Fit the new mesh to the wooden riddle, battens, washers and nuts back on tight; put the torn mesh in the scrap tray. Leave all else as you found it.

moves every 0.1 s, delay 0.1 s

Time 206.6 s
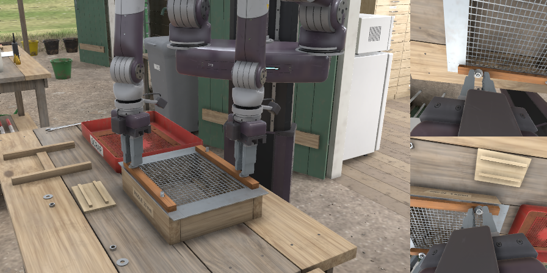C520 R456606500500600500427500568021e464482521 L524606488499600500455500589021e532479497

hold
hold
hold
R500499502 L500498502
Re502502503 Le503501502
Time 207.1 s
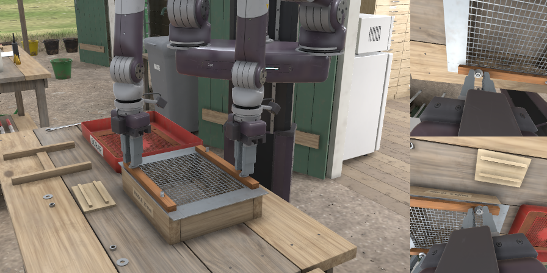C520 R456606500500600500427500568021e464481521 L524606488499600500455500589021e533479497

R499499502e503504506 L499499501e505502504
Re504504507 Le506503506
Re504504506 Le507503506
Re504505506 Le507504507
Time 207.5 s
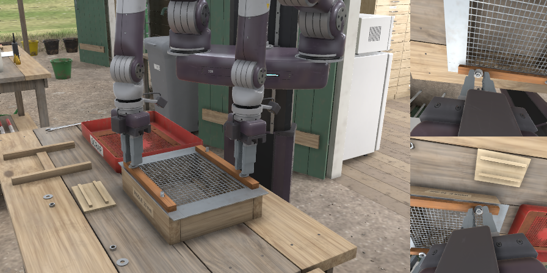C520 R456606500500600500427500568021e465483524 L524606488499600500455500589021e535480500

Re504506507 Le508504507
Re504506507 Le508504507
R500500501e504506506 Le507505507
Re503506505 L500500502e506505505
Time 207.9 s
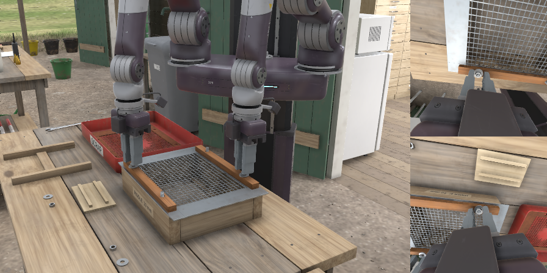C520 R456606500500600500427500568021e467484528 L524606488499600500455500589021e538481504

R499501501e502505503 Le504504503
Re501504501
hold
hold
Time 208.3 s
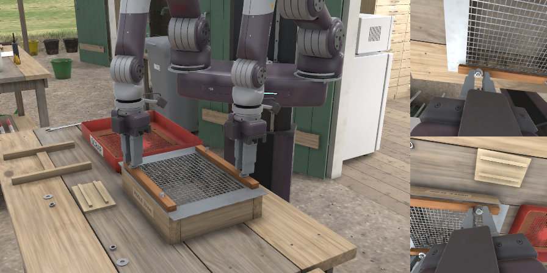C520 R456606500500600500427500568021e467485529 L524606488499600500455500589021e539482505

hold
R500500502500479500500 L499501501500478500500
R500501502500457501500 L499501501500456500500
R499501501500447501500 L499501501500446500500
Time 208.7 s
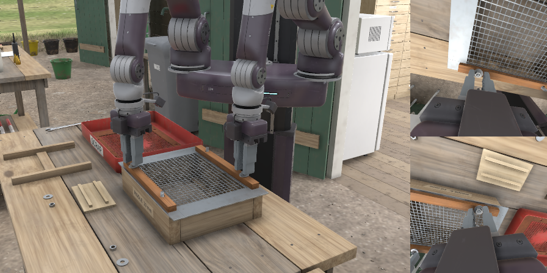C520 R456606500500600500410500544021e468485529 L524606487499600500430500572021e539482505

R499502501500447500500 L500501502501446500500
R499501501500446500500 L500502502501446501500
R499501501500446500500 L499502501500446501500
R500501501500447501500 L499501501500446500500
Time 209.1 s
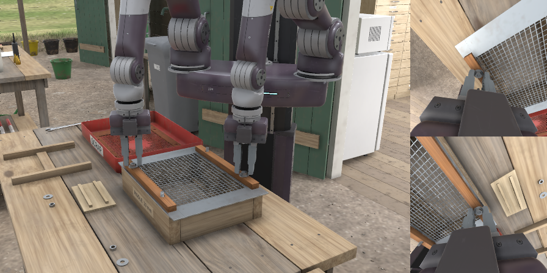C520 R456606500500600500403500477021e467486529 L524607488499600500401499512021e539482505

R500502502500447501500 L499501501501446500500
R499501502500446501500 L499501501500445501500
R499501501500447500500 L499501501500446501500
R499501501500447500500 L499500502500446501500
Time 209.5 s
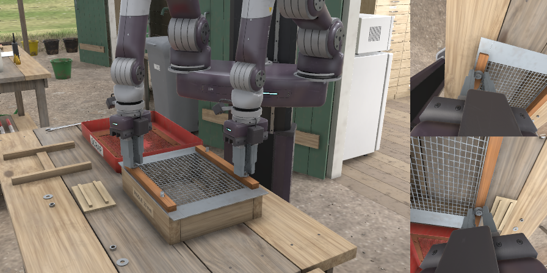C520 R456607500500600500446500416021e467486529 L524607487500600499421499438021e538483504

R499501502500446501500 L500500502501445501500
R500501502500447501500 L500501501501446500500
R500501501500451500479 L499502501500450500479
R499501501500469500500 L499501501500468500500
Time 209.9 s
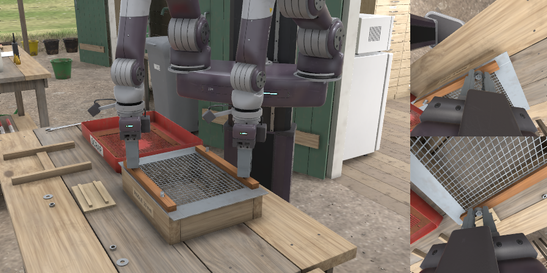C520 R456608500500600500528500404013e467487528 L524608487500600500497500400019e538484504

R499501501500488500500
hold
R499501501500504500500 L499500501500504500500
R499501501500524500500 L499500501499524500500
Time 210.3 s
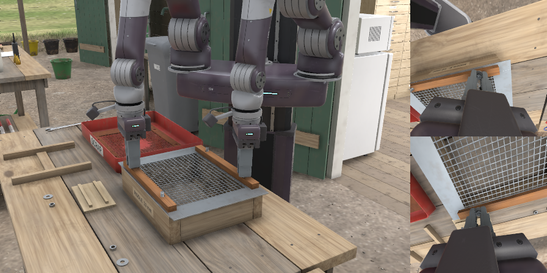C520 R456608500500600500538500407012e467487528 L524608487500600500507500400012e538484504

R499501501499546500500 L499500501499545500500
R499501501499557500500 L499500501499556499500
R499501501499559499500 L499500501499558499500
R499501501500559499500 L499500501499558499500
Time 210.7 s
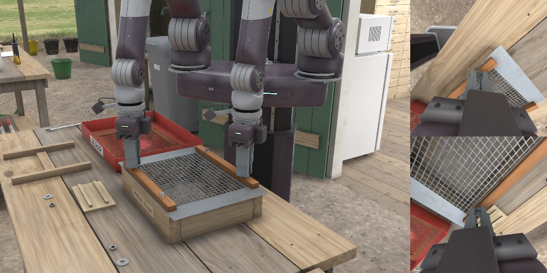C520 R456608500500600500466500406012e467487528 L524608488500600500438500422012e538484504

R499501502500559499500 L499500501499558500500
R499501502500559499500 L499500501499559500500
R499501502500559499500 L499500501499558499500
R499501502500559499500 L499500501499558499500
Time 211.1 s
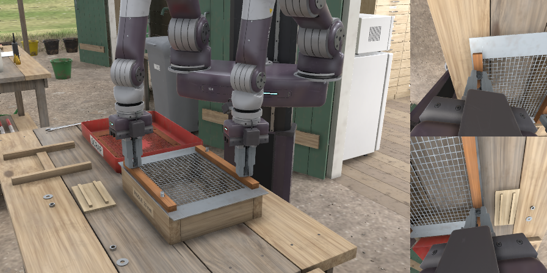C520 R456608500500600500411500454012e467487528 L524608488500600500401500485012e538484504

R500501502500559500500 L499500501499558500500
R500501502500559499500 L499500501499558500500
R500501502499559499500 L499500501499559500500
R500501502499559499500 L499500501499558500500
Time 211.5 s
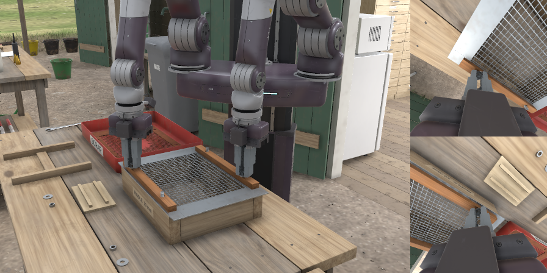C520 R455608500500600500407500536012e467487528 L524608488500600500423500563012e538484504

R500501502500559499500 L498500501499559500500
R501501502500559499500 L498500501499559500500
R501501502499558499500 L498500501499557500500
R501501502499551499500 L498501501499550500500
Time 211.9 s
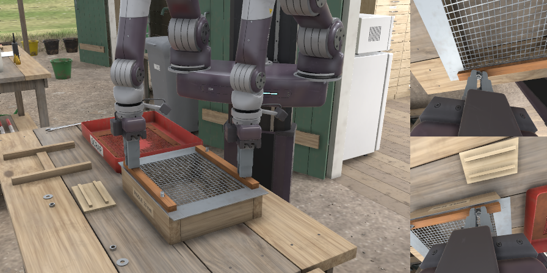C520 R455608500499600500474500597012e467487528 L524608487500600501506499600012e538484504

R501501502499544499500 L498501501499543501500
R501501501500535499500 L498500501499535501500
R501501501500529499500 L498500501499529500500
R501501501499525499500 L499500501499524500500
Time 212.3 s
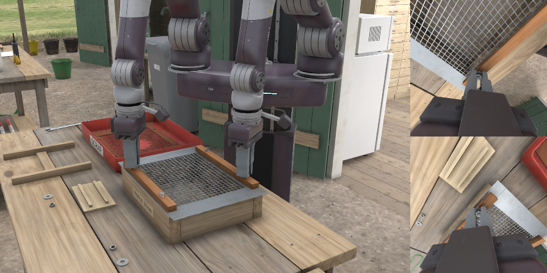C520 R455608500499600500526500597012e467487528 L524608487500600500555500583012e538484504

R501501501499523499500 L499500502499521500500
R501501501500521499500 L499500502499519501500
R500501501500518499500 L499500502500517500500
R500501501500512499500 L499500502500512500500
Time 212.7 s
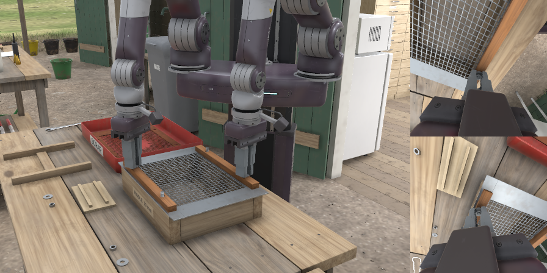C520 R456608500500600500552500586014e467487528 L524608487500600500576500565012e538484504

hold
hold
hold
L499500501500506500500
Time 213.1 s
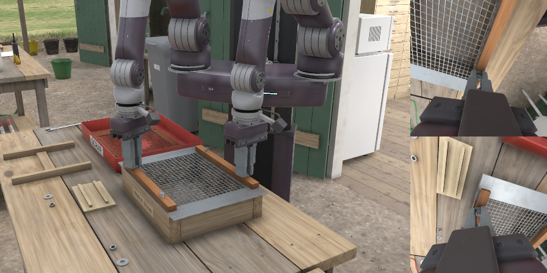C520 R456608500500600500555500584014e467487528 L524608487500600500578500562012e538484504

L499500501500512500500
L499500501499515500500
L499500501499514500500
L499500502500509500500
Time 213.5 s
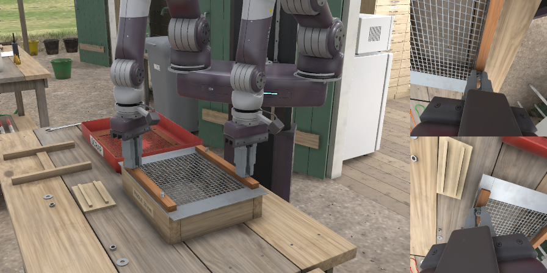C520 R456608500500600500555500584014e467487528 L524608487500600500587501549012e538484504

hold
L499500501500502500500
hold
hold
